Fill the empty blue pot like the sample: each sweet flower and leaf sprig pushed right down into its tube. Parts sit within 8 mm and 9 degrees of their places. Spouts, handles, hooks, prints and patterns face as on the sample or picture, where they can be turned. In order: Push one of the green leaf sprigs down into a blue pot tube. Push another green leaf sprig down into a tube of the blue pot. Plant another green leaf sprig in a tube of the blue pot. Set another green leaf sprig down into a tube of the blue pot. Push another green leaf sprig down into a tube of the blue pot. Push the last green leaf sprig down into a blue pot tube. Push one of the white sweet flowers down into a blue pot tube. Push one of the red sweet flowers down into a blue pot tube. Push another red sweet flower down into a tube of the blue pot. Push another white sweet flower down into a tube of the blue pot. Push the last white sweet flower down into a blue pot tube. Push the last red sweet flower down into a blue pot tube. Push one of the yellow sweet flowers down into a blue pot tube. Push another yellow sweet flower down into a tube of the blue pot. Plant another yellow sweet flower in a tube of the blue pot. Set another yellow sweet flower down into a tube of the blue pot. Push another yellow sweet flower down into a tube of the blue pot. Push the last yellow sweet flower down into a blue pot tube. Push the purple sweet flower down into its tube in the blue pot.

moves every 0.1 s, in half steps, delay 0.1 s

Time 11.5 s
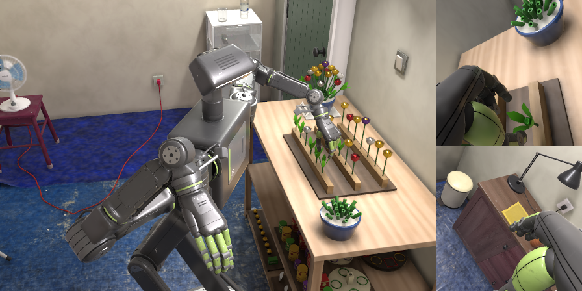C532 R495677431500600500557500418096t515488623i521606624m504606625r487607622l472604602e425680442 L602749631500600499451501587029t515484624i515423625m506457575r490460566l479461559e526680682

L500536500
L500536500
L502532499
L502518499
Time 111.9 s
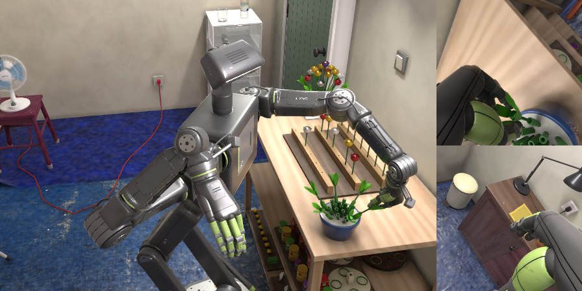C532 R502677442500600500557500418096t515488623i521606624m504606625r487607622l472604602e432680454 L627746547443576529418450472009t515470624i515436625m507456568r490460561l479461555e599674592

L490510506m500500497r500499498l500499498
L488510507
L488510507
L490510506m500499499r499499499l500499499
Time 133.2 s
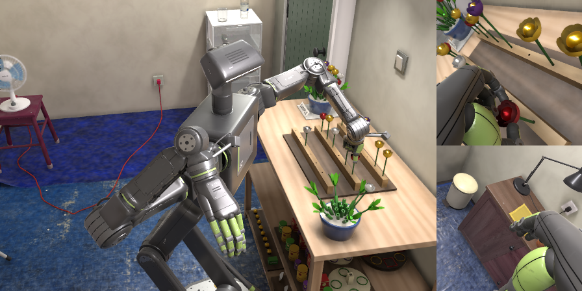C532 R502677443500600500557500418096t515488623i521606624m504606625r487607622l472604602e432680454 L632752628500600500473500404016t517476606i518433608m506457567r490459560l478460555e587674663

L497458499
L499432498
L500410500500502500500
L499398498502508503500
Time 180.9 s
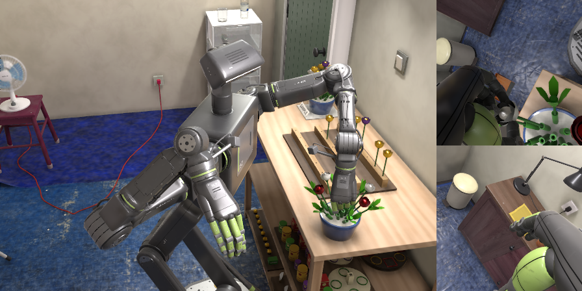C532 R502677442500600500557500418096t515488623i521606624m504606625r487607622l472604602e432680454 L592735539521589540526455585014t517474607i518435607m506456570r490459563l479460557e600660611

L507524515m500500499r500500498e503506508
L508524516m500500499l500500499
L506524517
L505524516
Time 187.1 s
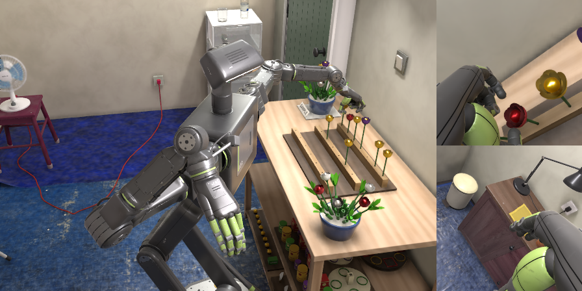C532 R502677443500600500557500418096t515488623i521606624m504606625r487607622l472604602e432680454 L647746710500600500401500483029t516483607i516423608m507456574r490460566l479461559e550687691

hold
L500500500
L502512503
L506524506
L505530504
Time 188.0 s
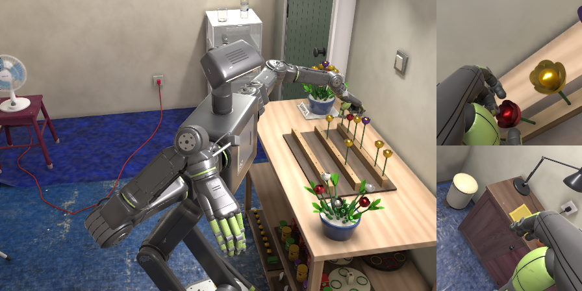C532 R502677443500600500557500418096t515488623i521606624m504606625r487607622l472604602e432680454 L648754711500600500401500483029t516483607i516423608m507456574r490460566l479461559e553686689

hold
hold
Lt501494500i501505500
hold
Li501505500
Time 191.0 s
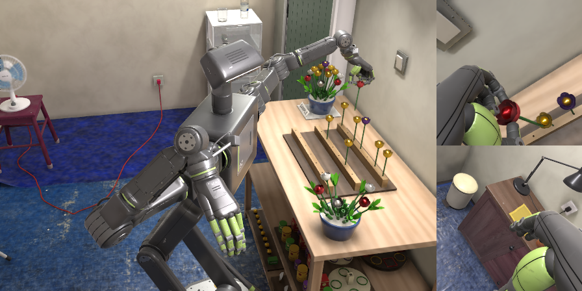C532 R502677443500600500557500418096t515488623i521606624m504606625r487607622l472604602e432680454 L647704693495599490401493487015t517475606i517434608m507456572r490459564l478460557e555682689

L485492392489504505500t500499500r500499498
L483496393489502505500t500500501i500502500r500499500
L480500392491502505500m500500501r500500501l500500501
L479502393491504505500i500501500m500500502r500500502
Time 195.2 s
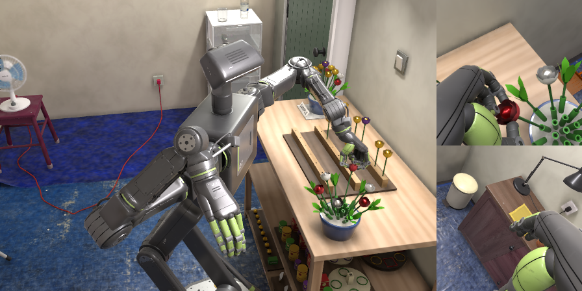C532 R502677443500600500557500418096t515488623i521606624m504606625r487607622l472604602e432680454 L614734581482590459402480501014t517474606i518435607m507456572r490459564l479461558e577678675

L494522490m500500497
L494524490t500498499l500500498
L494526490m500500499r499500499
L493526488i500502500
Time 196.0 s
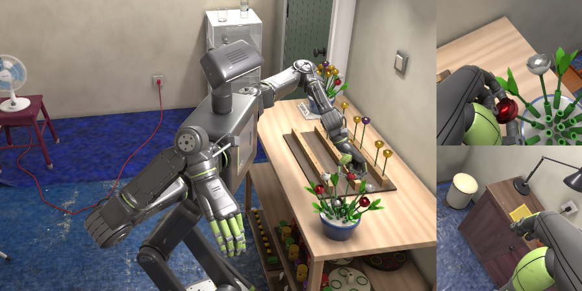C532 R502677443500600500557500418096t515488623i521606624m504606625r487607622l472604602e432680454 L612741578482590459402480501012t518473606i518436608m507456568r490459561l479460555e580680672

hold
hold
L500500500t500501500i500501500
L501498502t500503500i500498500
L501496502t499505501i499495500
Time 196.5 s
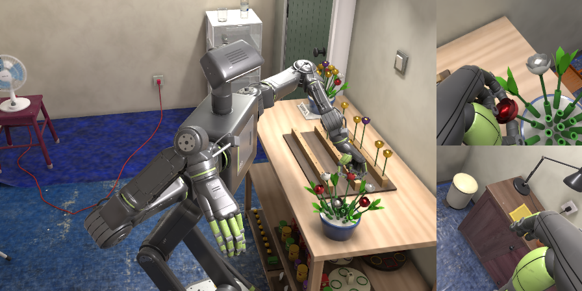C532 R502677443500600500557500418096t515488623i521606624m504606625r487607622l472604602e432680454 L612742578481590459402480501013t518473606i518436608m507456568r490458561l479460555e580680672

L501496502t499509501i499487500m500500502r500500501l500500501
L500492504t498509501i499489500m500500504r500501503l500500502e497490502
L506474513t498505500m500500503r500502503
L512456528t499501500m500500504r500501503l500500502
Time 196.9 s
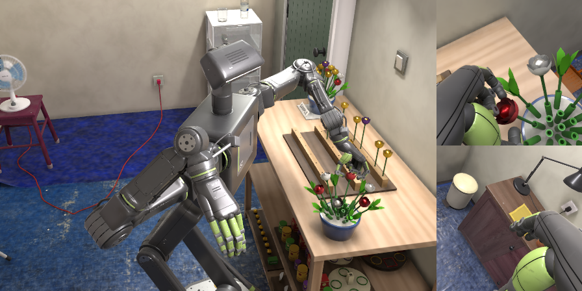C532 R502677443500600500557500418096t515488623i521606624m504606625r487607622l472604602e432680454 L613740578481590460402480501028t516483607i516424608m507456571r490459563l478460557e580679672

L522450555503502498500l500500502
L529456581506506494500r500500502
L531468596506510491500
L533478599508512490500
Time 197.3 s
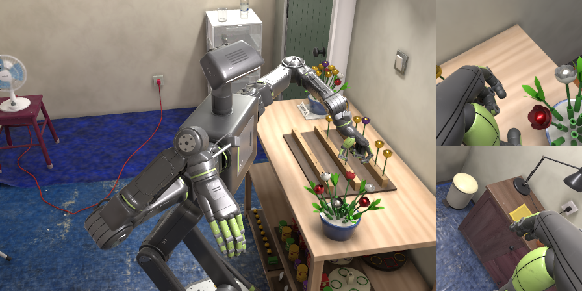C532 R502677443500600500557500418096t515488623i521606624m504606625r487607622l472604602e433681454 L618731592483591463401483503029t516483607i516423608m507456574r490460565l478460559e571679680

L533484599509512492500l501501501
L533488599511514491500
L531492600511514491500
L531494600511514491500
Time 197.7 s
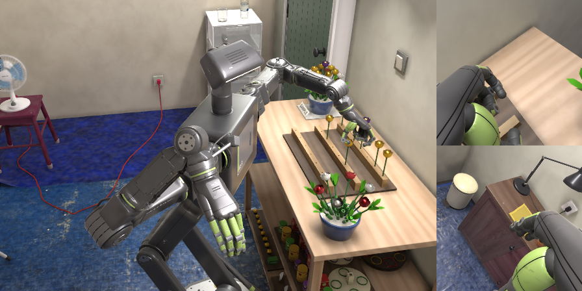C532 R502677443500600500557500418096t515488623i521606624m504606625r487607622l472604602e433681454 L626727617487595471401490513029t516483607i516423608m507456574r490460566l479461560e554685689

L533496602511514491500
L534498601511514491500
L533502599511514491500e477512505
L530502599511514491500e486512504
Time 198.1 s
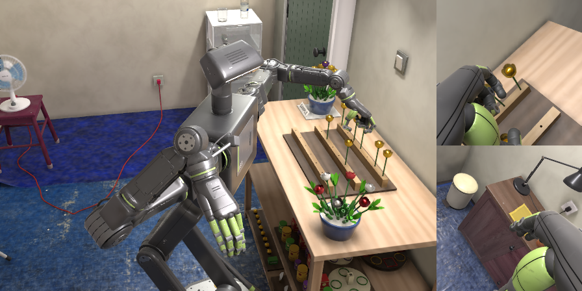C532 R502677443500600500557500418096t515488623i521606624m504606625r487607622l472604602e433681454 L632727637490597478402495521029t516483607i516423608m507456574r490460566l479461560e549686691

L530504599512514493500e494506501
L531506600512514493500e502504499
L533508599512514493500
L533510599512514493500
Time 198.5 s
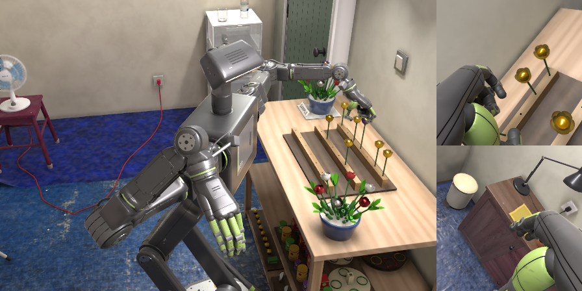C532 R502677443500600500557500418096t515488623i521606624m504606625r487607622l472604602e433681454 L639728660494599487405499531029t516483607i516423608m507456574r490460566l479461560e547688692

L530514599512514493500
L529518597513514494500
L530526594513512494500
L528530586510510494500
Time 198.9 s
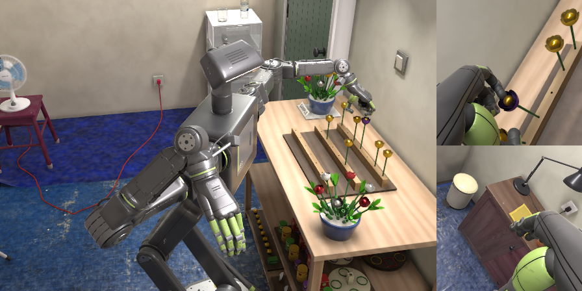C532 R502677443500600500557500418096t515488623i521606624m504606625r487607622l472604602e433681454 L646732682498600496409500541029t516483607i516423608m507456574r490460566l479461560e551686690

L519536561507506496500
L511534533
L504520514
L500504504503500501500
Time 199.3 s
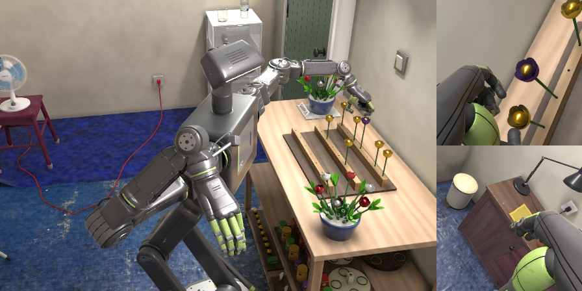C532 R502677443500600500557500418096t515488623i521606624m504606625r487607622l472604602e433681454 L650739694500600499410500544029t516483607i516423608m507456574r490460566l479461560e558684688

hold
hold
hold
hold
L500498496
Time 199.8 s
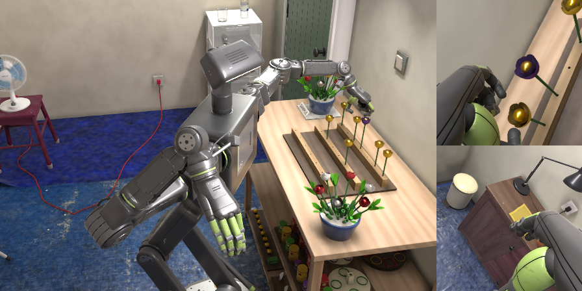C532 R502677443500600500557500418096t515488623i521606624m504606625r487607622l472604602e433681454 L650740694500600500410500544029t516483607i516423608m507456574r490460566l479461560e558684687

L499498494
hold
hold
hold
L501512497
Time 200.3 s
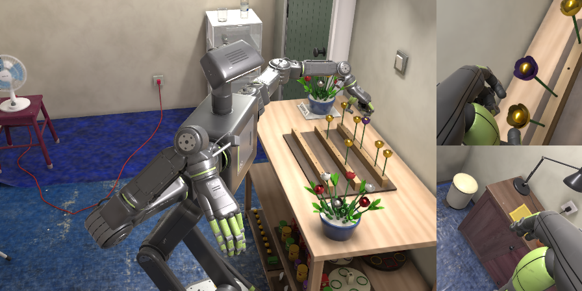C532 R502677443500600500557500418096t515488623i521606624m504606625r487607622l472604602e433681454 L650740693500600500410500544029t516483607i516423608m507456574r490460566l479461560e558684688

L502526496
L502530496
L501526497
L501516497
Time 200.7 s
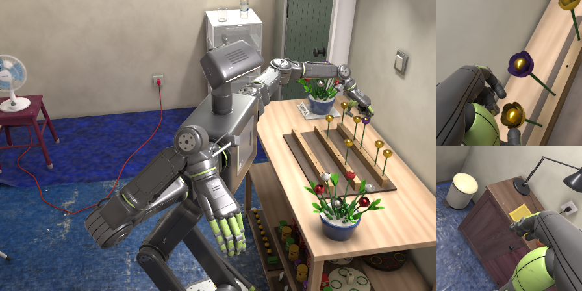C532 R502677443500600500557500418096t515488623i521606624m504606625r487607622l472604602e433681454 L650744693500600500410500544029t516483607i516423608m507456574r490460566l479461560e559684687

hold
hold
Lm499500501
Lt501494500i500505500
hold
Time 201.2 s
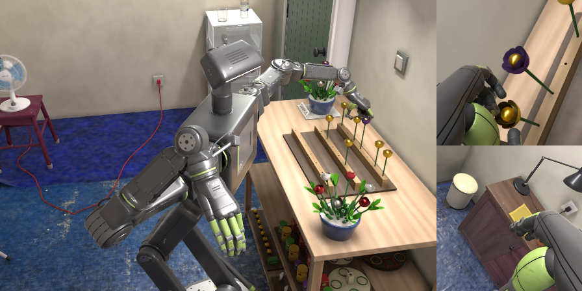C532 R502677443500600500557500418096t515488623i521606624m504606625r487607622l472604602e433681454 L651747693500600500410500544029t516483607i516423608m506456574r490460566l479461560e559685687

Lt501495499i501505500
Li501505500
Li500505500
Li500503500
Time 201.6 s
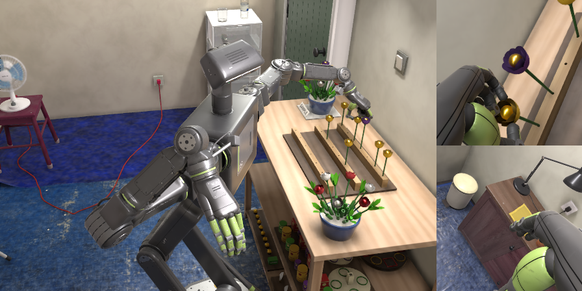C532 R502677443500600500557500418096t515488623i521606624m504606625r487607622l472604602e433681454 L651747693500600500410500544019t517477606i517429608m506456574r490460566l479461560e559685687

Lt500501500i500501500
Lt500498500i501503499m501500498r500499498l500499498
Lt500498499m501500497r500500497l500500497
Lt500497499i500504498m500500497
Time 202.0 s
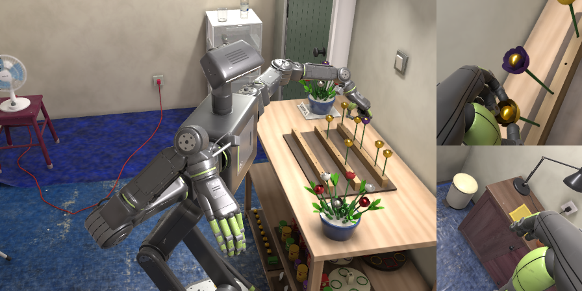C532 R502677443500600500557500418096t515488623i521606624m504606625r487607622l472604602e433681454 L651747693500600500410500544019t517478606i517432608m506456574r490460566l479461559e559685687

Lt500497499i500504499m500500497r500500497l500500497
Lm500500497r500500497
L499496498m500500497
L499490498m500500497r499499498l500499498
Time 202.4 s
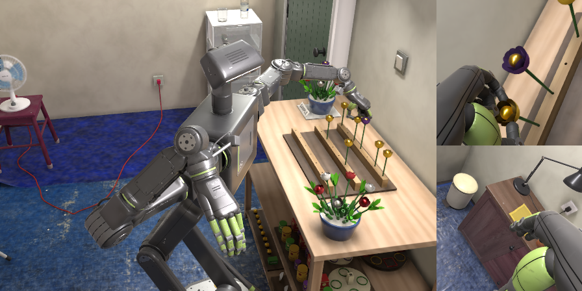C532 R502677443500600500557500418096t515488623i521606624m504606625r487607622l472604602e433681454 L651747693500600500410500544016t517475606i517433608m506456570r491460562l479461556e559685687

L499482498
L501464497
L501444497i500502499r500499499
L500418496500502500500t501500500r500499500l501500500
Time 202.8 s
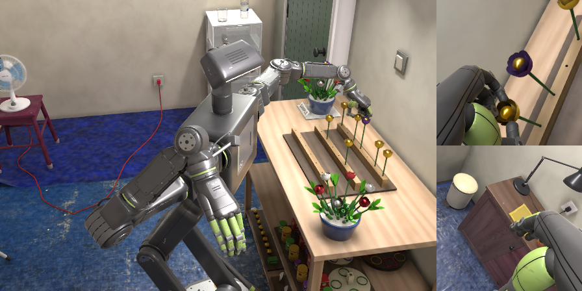C532 R502677443500600500557500418096t515488623i521606624m504606625r487607622l472604602e433681454 L650743693500600500410500544015t517475606i517433608m506456567r490459560l478460554e558684687

L498400497500504500500t500501500m500500501l501500501
L498392497499508498500i500501500m500500502r500500502
L498390497499514498500t499499500i500502500l500500502
L496390498499518498500t500497500i500503500l500500501
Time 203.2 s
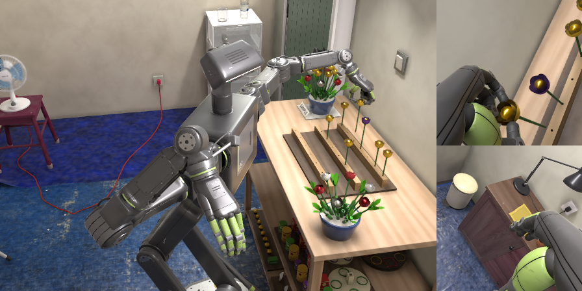C532 R502677443500600500557500418096t515488623i521606624m504606625r487607622l472604602e433681454 L650722692501600500412501547016t517476606i517434607m506456568r490459560l479460554e558683687

L496392493499522498500m500500499r500500499e533458477
L492404468498524497500l500500499e517464485
L484418439498524497500
L476442419499522498500t500499499i500502499m500500501r500500501l501500500
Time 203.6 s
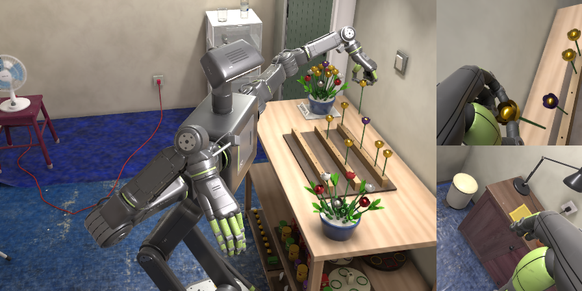C532 R502677443500600500557500418096t515488623i521606624m504606625r487607622l472604602e432680454 L648697688504600498422504562014t517474607i517434608m506456568r490459560l478460555e563675684

L472458405500522496500t500500499m500500502l501501501
L467472401500524496500i500501499m500500503r500500502l501501502
L465480397498524497500r500500502
L463486398498522497500i500501500m500500502l500500502
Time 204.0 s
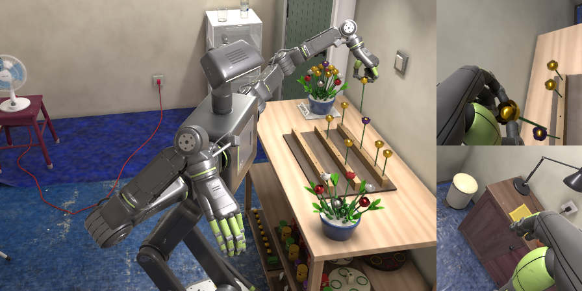C532 R502677443500600500557500418096t515488623i521606624m504606625r487607622l472604602e432680454 L641689668507600498434506575014t517475606i517434608m506456570r490459562l479461556e559678687

L460490398498524497500r500500502
L459494399498524497500m500500501
L459498399498522497500m500500501l500500501
L454500399498524497500
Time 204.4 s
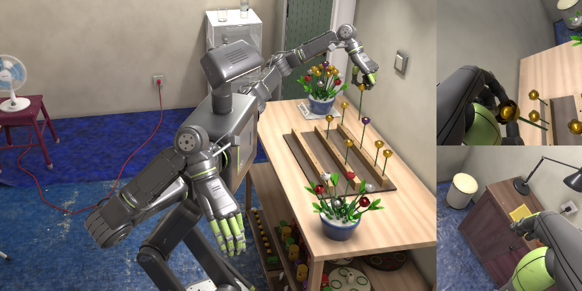C532 R502677443500600500557500418096t515488623i521606624m504606625r487607622l472604602e432680454 L633687646509600496449508585014t517475606i517434608m506456572r490459564l479461558e558680688

L452502400497524495500m500500501
L451504401499524494500r500501501
L450506404500522496500
L448510405500522496500
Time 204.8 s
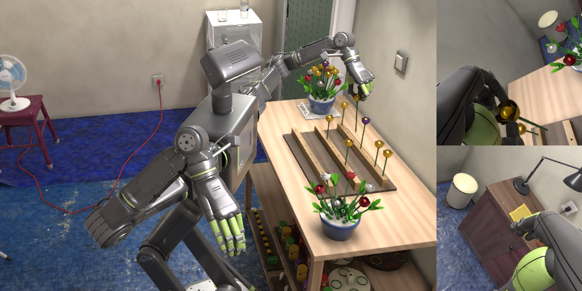C532 R502677443500600500557500418096t515488623i521606624m504606625r487607622l472604602e432680454 L623688627512599495463510592014t517475606i517434608m506456572r490459564l478461558e558680688

L447512406500524496500
L445514407500524496500t500501500e515484491
L444518410500522496500e516480488
L444520413500522496500e519476486
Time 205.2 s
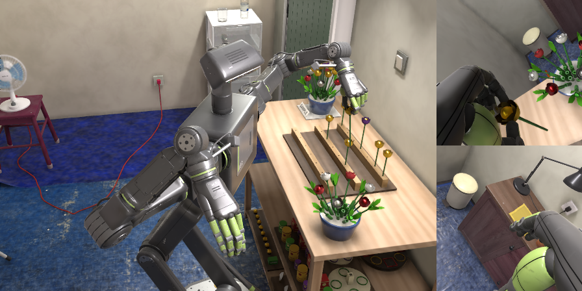C532 R502677443500600500557500418096t515488623i521606624m504606625r487607622l472604602e432680454 L611691606515599493480510598015t517475606i517434608m506456573r490460565l478461558e561678686

L441522412500524496500
L442526414500524496500
L444534417501522494500
L448544419501522494500
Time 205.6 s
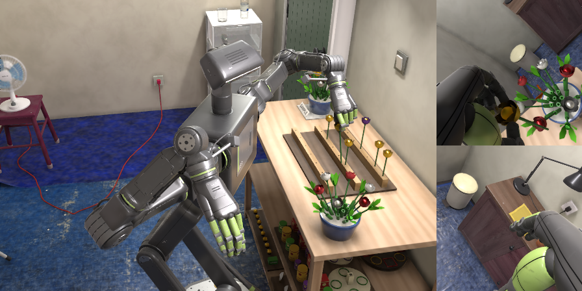C532 R502677443500600500557500418096t515488623i521606624m504606625r487607622l472604602e433681454 L599696586517598492498509600015t517476606i517434608m506456573r490460565l478461558e566672682

L451554424500520496500
L466568437500516496500
L483578454500512496500e536492466
L499570475499506498500e525504475
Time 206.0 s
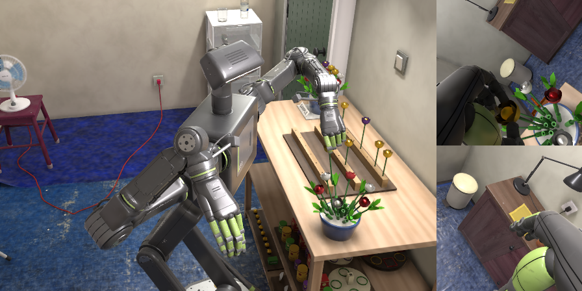C532 R502677443500600500557500418096t515488623i521606624m504606625r487607622l472604602e433681454 L588708570520598490512507599015t517476606i517434608m506456573r490460565l478461558e576667673

L506552491e514514489
L507530500e505510497
hold
hold
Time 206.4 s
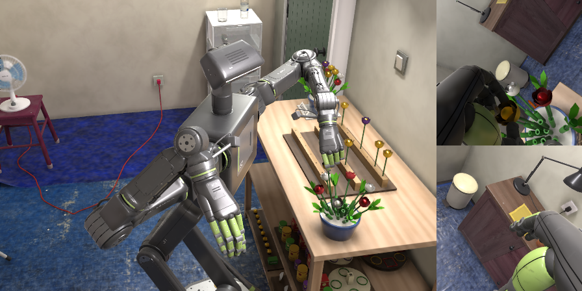C532 R502677443500600500557500418096t515488623i521606624m504606625r487607622l472604602e432680454 L589720566520597490515507599015t517476606i517434608m506456573r490460565l478461558e580668670

hold
hold
hold
L502498503
L503500505
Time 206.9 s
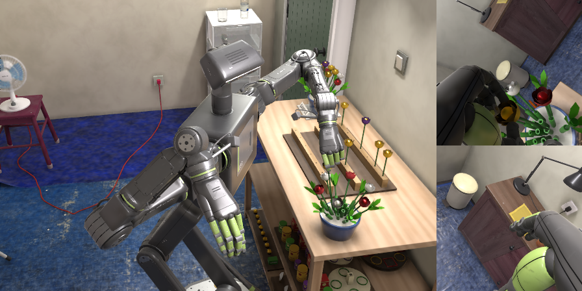C532 R502677443500600500557500418096t515488623i521606624m504606625r487607622l472604602e433680454 L589720566520597490515507599015t517476606i517434608m506456573r490460565l478461558e580668670

hold
hold
hold
L504500500496500498500
L506502499495502496500
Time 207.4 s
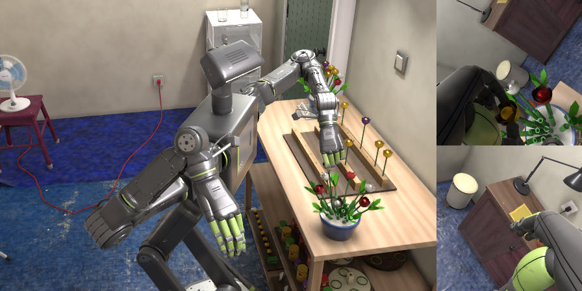C532 R502677443500600500557500418096t515488623i521606624m504606625r487607622l472604602e433680454 L589720566520597489515508599015t517476606i517434608m506456573r490460565l478461558e580669671

L504506500496502498500
L504508500
L503508501
L502506499
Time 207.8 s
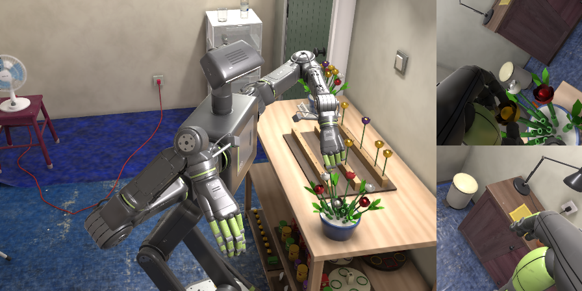C532 R502677443500600500557500418096t515488623i521606624m504606625r487607622l472604602e433680454 L590722566522597487516510598015t517476606i517434608m506456573r490460565l478461558e580670671

L502508499
L503508501
L501506502
Lm500500501
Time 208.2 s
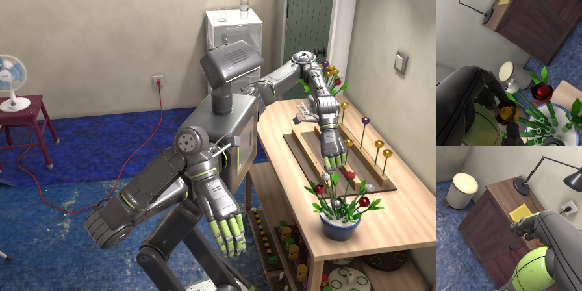C532 R502677443500600500557500418096t515488623i521606624m504606625r487607622l472604602e433680454 L591723566522597487516510598015t517476606i517434608m506456573r490460565l478461558e580671670

hold
hold
L503504501t500498500i500502499m500500499r500500499
L504512500t500497500m500500498r500499498l500500499
L504520500m500500497r500500497l500500498
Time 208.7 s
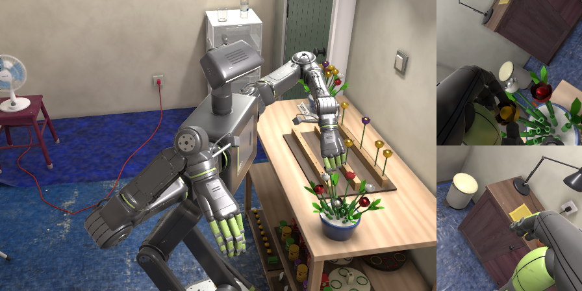C532 R502677443500600500557500418096t515488623i521606624m504606625r487607622l472604602e433680454 L591724566522597487516510598015t517475606i517434608m506457572r490460565l478461558e580671670

L504524500i501503499r500500497l501500498
L506526499m500500499r500499498l501499498
L509528499m500500499
L509530499
